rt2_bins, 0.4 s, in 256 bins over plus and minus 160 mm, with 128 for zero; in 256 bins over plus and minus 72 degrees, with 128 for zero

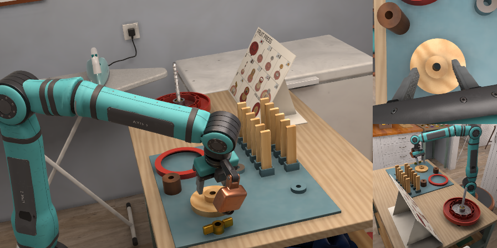R 601 -123 74, -12 40 -91, 96 30 0, 64. Base. Camera 486 -1266 820, 5 90 -43, 99 -11 -11

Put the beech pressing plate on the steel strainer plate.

0 128 129 127 128 128 128 108 128 128 128
